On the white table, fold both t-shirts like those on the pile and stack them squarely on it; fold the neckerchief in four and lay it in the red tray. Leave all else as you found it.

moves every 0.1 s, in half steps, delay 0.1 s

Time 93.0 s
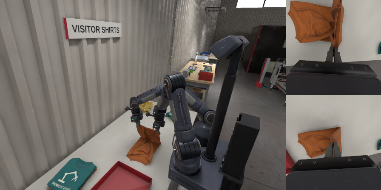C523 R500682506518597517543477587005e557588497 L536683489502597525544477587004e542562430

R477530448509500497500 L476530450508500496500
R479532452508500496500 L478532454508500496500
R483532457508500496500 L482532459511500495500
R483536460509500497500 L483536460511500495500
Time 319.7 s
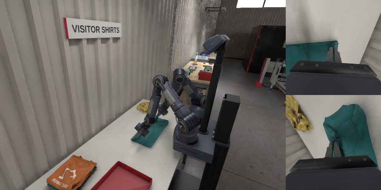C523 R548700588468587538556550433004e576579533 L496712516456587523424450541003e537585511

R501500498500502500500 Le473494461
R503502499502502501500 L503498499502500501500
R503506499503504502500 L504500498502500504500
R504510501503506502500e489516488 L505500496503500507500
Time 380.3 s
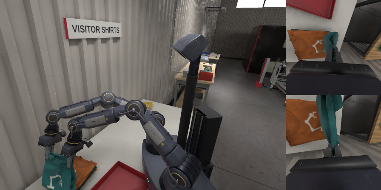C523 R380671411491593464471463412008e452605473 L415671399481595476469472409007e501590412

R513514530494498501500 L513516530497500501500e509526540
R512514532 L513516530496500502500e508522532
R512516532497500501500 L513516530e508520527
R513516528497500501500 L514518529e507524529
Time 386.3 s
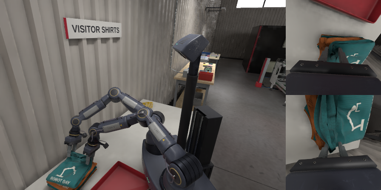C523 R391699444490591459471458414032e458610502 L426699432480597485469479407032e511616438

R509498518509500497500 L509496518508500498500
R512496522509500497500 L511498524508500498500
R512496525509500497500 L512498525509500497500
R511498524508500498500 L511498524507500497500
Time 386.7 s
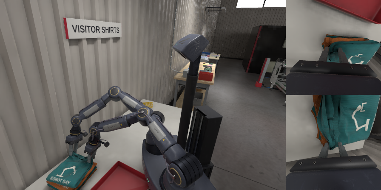C523 R393699449492593465470464411032e459607501 L427699437482598491469486406032e511614438

R509500523508500498500 L509498523507500497500
R511498524507500497500 L511500524507500497500
R511498524507500497500 L512500522506500499500
R511500524507500497500 L511498524506500499500
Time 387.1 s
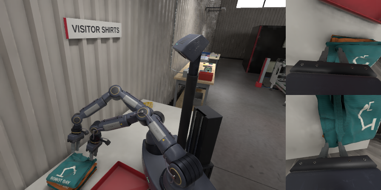C523 R394699454494595470470469410032e460605502 L429699442484599495468490406032e512613438

R512500522507500497500 L511498524506500499500
R510500521507500497500 L510500521506500499500
R509500518506500499500 L509500518506500499500
R508496517506500499500 L508496517
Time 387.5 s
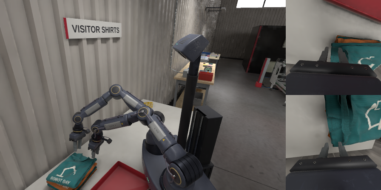C523 R396700459496597474469474408032e461604502 L431699447485599499469494405032e512613438

R507492514 L507492514
R507484512 L507486512
R507476512 L506476509
R505468511 L506468509
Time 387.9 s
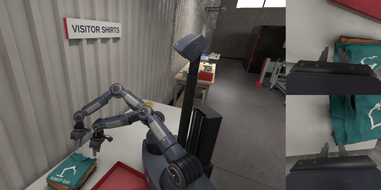C523 R397697462496597476469476408032e463602503 L432697450485599499469495405032e514612438

R506462509 L506462509
R506462506 L506462506e507490500
R505462503 L504464505e506492499
R503468502 L505470503e503494499
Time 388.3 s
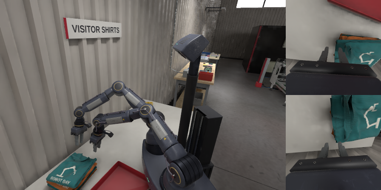C523 R397690464496597476469475408032e466598504 L432689452485599499468495405032e515609438

R503476502 L503476502e501494498
R503484499 L503484499e500498500
R503492499
hold
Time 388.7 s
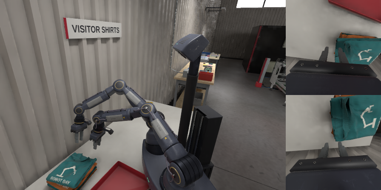C523 R398686464496597476469476408032e467596504 L432686452485599499468495405032e516608438

hold
hold
R502498497502500501500 L510496499500506500500
R502498494504500501500 L520492499501510498500
R503498492507500500500 L528488497499514497500
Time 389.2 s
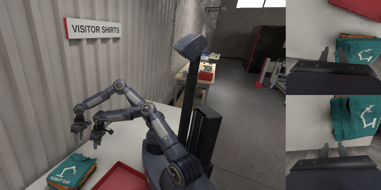C523 R397686464496597477469477408032e466596504 L434685452486599500465495406032e517607438

R501498491508500498506 L532488495499516497500
R501498488508500498500 L540486493499522494500
R501498488511500498500 L545484489499526494500
R503498485514500500500 L549482484497530493500
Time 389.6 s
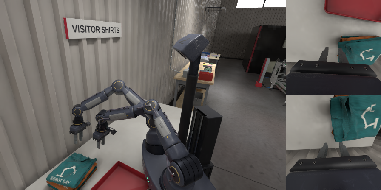C523 R397686462497599483469483406038e465595500 L442683451489599501451496413032e522601438

R502498482516500498509 L554480481497534493500
R503498481517500497500 L555480474497536493500
R502500479518500498504 L553480471497538493500e527466489
R502500479517500499500 L551480467497538491500
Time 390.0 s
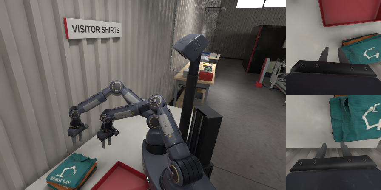C523 R397687458499600496469495405051e462595492 L453679446494600502429497429032e529592436

R503498478517500499505 L549482466497538491500
R503500478518500498500 L549484463497540493500
R504500476518500498504 L545484461498540496500
R503500478518500498500 L540486454499540497500
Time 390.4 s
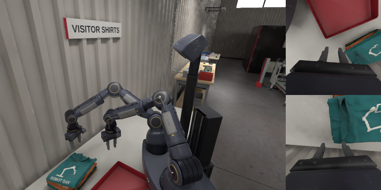C523 R397687454500600508469508405060e459595484 L462676438499600501412500452032e534584431

R504500476516500498500 L534486448498540499500
R503502473511500498500 L527486438500540500500
R504504472 L519488431500538500500
R507506468 L513488420500540500500e494466455
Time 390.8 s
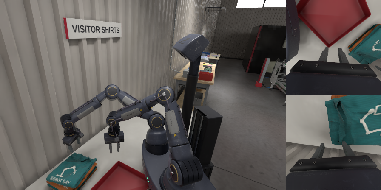C523 R398688448502599516469516406060e457597476 L468673426500600501402500480032e536575422

R508510467 L508488412500540500500
R507512464 L501488405498540499500
R507514468 L494490400498540499500
R507514476 L488490391499540502500
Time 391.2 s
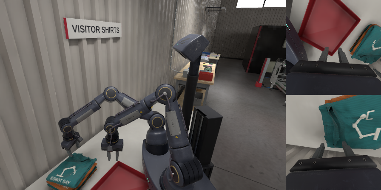C523 R399690442502599516469516406060e456598473 L467671406500600501400500510032e532568410

R507514483 L486490387499540502500
R507510490 L483492388500538500500
R505510496 L480494389500536500500
R503510499 L478494396499532502500
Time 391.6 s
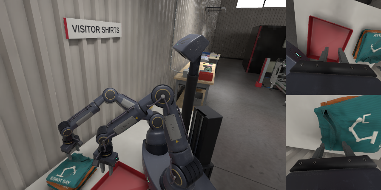C523 R399693439502599516469516406060e455600471 L463670383500600501407500537032e525564394

R503510499 L479494405499528502500e466500451
R503508499 L481496420498524499500e469504460
R504506501 L483496431498520499500e472506462
L487498448500514500500e479506470
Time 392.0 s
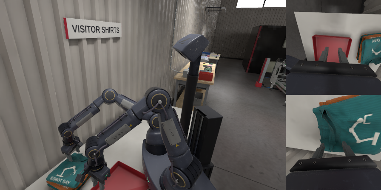C523 R400696439502599516469516406060e454601471 L459669365500600500416500554032e519564384

R503500499 L491498463499510502500
L497498479499506502500
L500498493
hold
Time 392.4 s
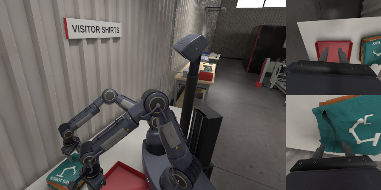C523 R400696439502599516469516406060e454601471 L457669360500600500418500558032e518564381

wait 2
R503502499
R503508499
R502512501
R502516501
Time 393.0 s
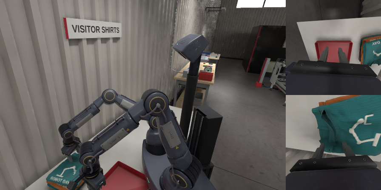C523 R400697439502599516469516406060e454602471 L457669360500600500418500558032e518564381

R502516501
R502516501499500502500
R502512501
R505508503
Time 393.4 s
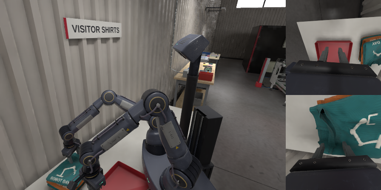C523 R400701440501599516469515406060e453603471 L457669360500600500418500558032e518564381

R506504509
R507502514
R507502519
R508500520
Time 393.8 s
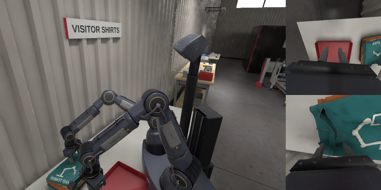C523 R400702442501599516469515406060e454603473 L457669360500600500418500558032e518564381

R508498520
R508496517
R508494517
R508494517
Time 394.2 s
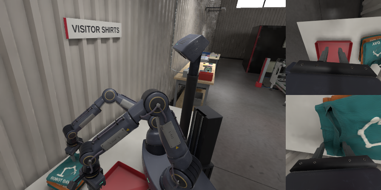C523 R402702446501599516469515406060e455601475 L457669360500600500418500558032e518564381

R509494518
R508494517
R508496517
R509500516
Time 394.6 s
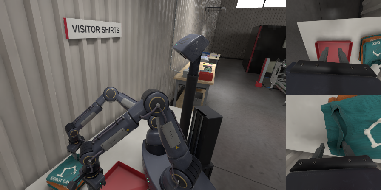C523 R403701450501599516469515406060e456599478 L457669360500600500418500558032e518564381

R508500517
R507498519
R508500517
R511500517
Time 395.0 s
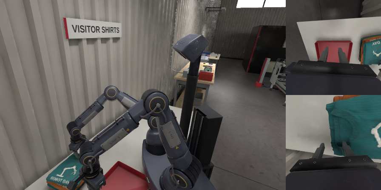C523 R404701453501599516469515406060e457598480 L457669360500600500418500558032e518564381

R508500517
R508498517
R508498517
R507498519
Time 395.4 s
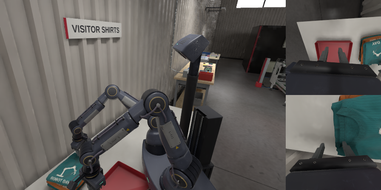C523 R406702457501599516469515406060e458597483 L457669360500600500418500558032e518564381

R508498517
R509496516
R509494511
R509490508
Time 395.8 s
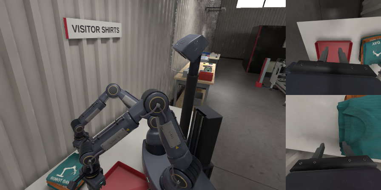C523 R407702461501599516469515406060e459596485 L457669360500600500418500558032e518564381

R508488506
R508484506
R508482506
R507478504
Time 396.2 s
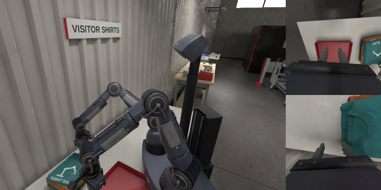C523 R408699462501599516469515406060e461593486 L457669360500600500418500558032e518564381

R506478502
R507478500
R507482500
R506488499
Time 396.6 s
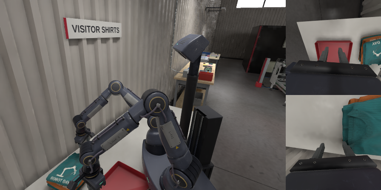C523 R409695463501599516469515406060e463591487 L457669360500600500418500558032e518564381

R503494499
R501496498
hold
hold
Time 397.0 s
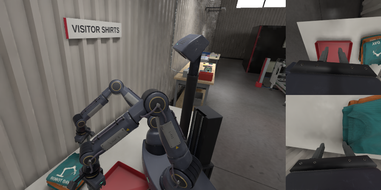C523 R409694463501599516469515406060e463590487 L457669360500600500418500558032e518564381

hold
B498499494
B493497483
R503498502 B488494470
B483492459
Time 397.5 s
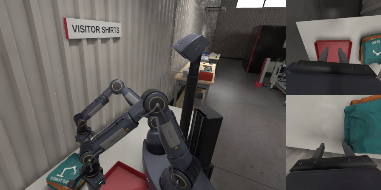C523 R412694468502599516466516407060e469590493 L457669364500600500420500560032e518564385

B479490448
B475488439
B472487431
B470487426
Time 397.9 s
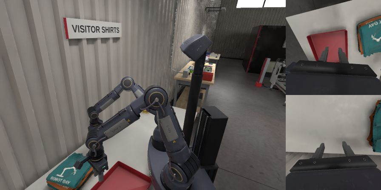C523 R430694498504599515451515414060e491590514 L457669388500600500431500572032e521564399

B468486422
B468486422
B468486421
B469486425
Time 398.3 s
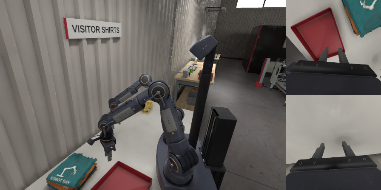C523 R462694534507599514433515427060e526590536 L464669420500600500449500586032e528564417

B471487429
B474488437
B478489444
B481491453
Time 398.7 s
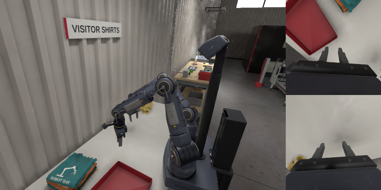C523 R497694559510599512420515442060e558590548 L475669447500600500468500595032e537564430

B486494466
B491496478
B496497490
B500495497
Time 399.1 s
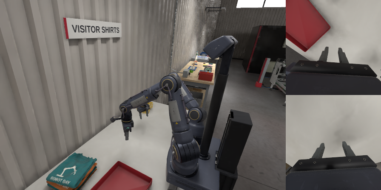C523 R514694567511599511415515450060e571590550 L483669458500600500476500597032e542564435

B502489500
B503481501
B503472501
B504463500
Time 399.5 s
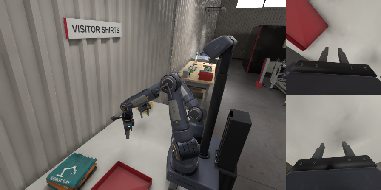C523 R516694573511599511415516450060e573590557 L484669463500600501476499597032e544564442

B505456499
B506450500
B507444500
B508440499
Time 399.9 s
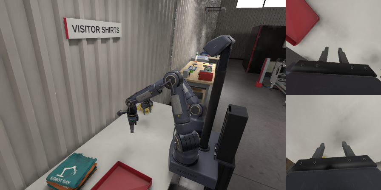C523 R523694591511599511415515450060e580590577 L491669482500600500476500597032e551564462

B508434499
B508431500
B509430500
B509428499
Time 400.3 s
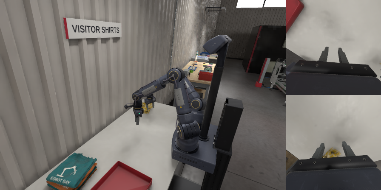C523 R532694618511599511415515450060e590590605 L500669509500600500477500597032e561564489

B509430499
B508431499
B508433499
B508437500
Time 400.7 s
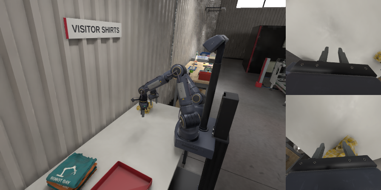C523 R543694647511599511414515450060e600590633 L510669539500600500477500597032e571564517

B508441500
B506447499
B505452499
B505460500
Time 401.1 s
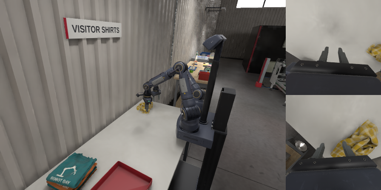C523 R551694671511599511414515451060e608590655 L518669562500600500477500597032e579564540

B504468500
B503477500
B502484500
hold
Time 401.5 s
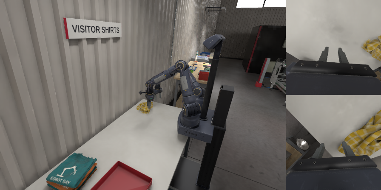C523 R555694683511599511414515451060e612590665 L523669574500600500477500597032e582564550

hold
hold
hold
hold
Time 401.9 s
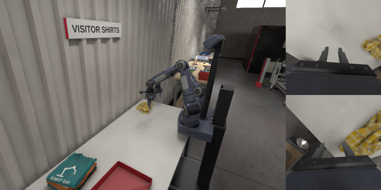C523 R555694683511599511414515451060e612590666 L523669574500600500477500597032e582564550

hold
hold
hold
R495498497500498500500 L500500500500504500500
R489498495499496502500 L496504502500508500500
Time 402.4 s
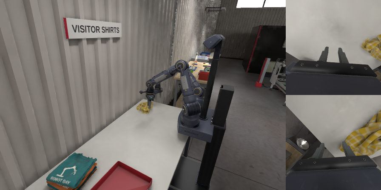C523 R555694683511599511415515450060e612591666 L523669575500600500478500598032e582564550

R482498491499494502500 L493506503500514500500
R476496489497492501495 L492508504500518500500
R468496486496490502500 L490510508500522500500
R462496485496488502500 L488512511500526500500
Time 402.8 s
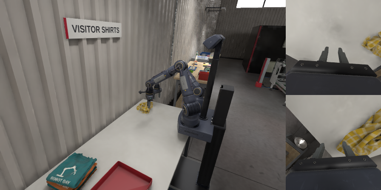C523 R551694682510599510417514446060e609592666 L521670576500600500488500599032e579565551

R456496483497488505500 L487514513502532501500
R451498480495486504500 L484516513502536501500
R449498478495484504493 L481518514500536500500
R448498477495484504500 L483518515500536500500
